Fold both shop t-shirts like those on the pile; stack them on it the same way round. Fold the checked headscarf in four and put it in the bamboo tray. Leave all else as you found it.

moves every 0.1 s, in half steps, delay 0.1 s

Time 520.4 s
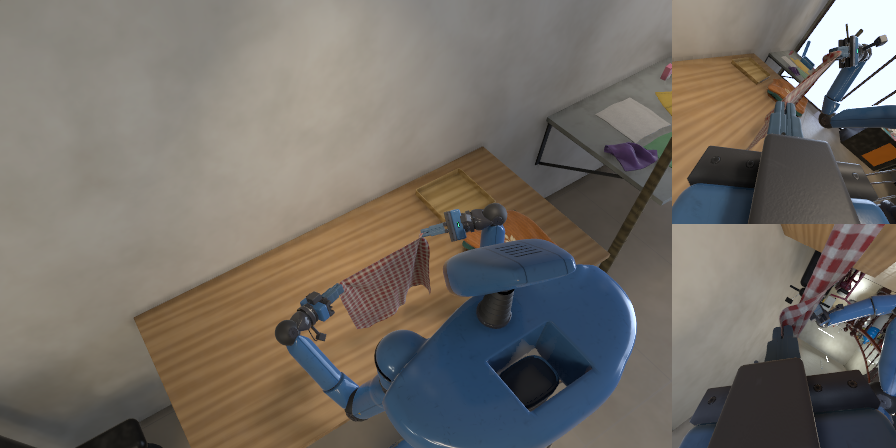C550 R560857536404527493522563425002e620913507 L495877500566512574572459443002e507920422

R517552486486510497500 L505512473500492516500
R517548488488510497500 L506510475499492514500
R513544491490510497500 L506510477499492514500
R511542489492508497500 L506510479501494512500
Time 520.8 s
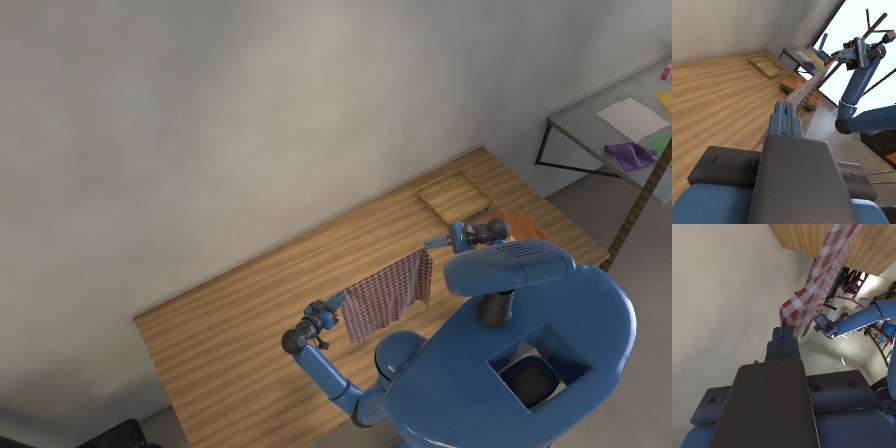C550 R564869533404528498517554418002e623919493 L496880494559520578580468449002e511922418

R511538491492506497500 L506508479501494510500
R511534491492506497500 L506508481499494510500
R509532491492506497500 L506508483499496510500
R507530491492506499500 L505506485501496510500
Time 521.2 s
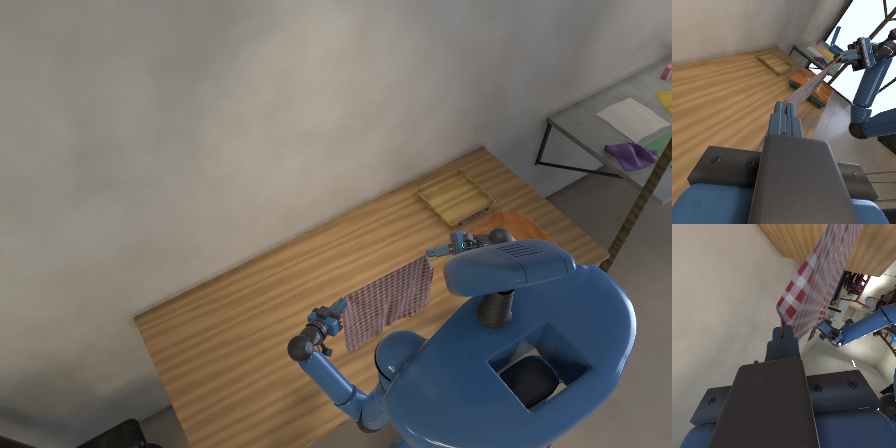C550 R566877531405530502514549414002e624923483 L498882490553525581584475452002e515923415

R507526491494506499500 L505506485501494508500
R507524493494506499500 L505506487501494506500
R506514495 L503502492500498504500
hold
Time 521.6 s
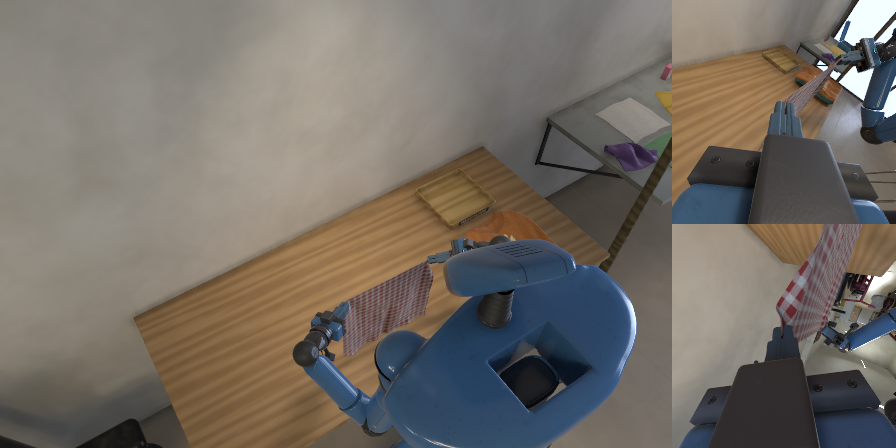C550 R568883529405531504511544411002e624924475 L499883487549527583587480455002e519924412

R500500502
hold
hold
hold
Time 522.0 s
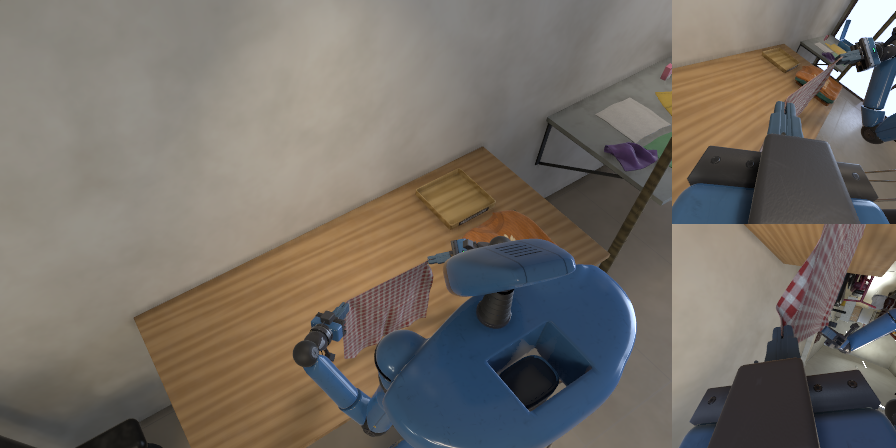C550 R567883529405532504511544411002e624924474 L499883487549527582587480455002e519924412

hold
hold
hold
hold
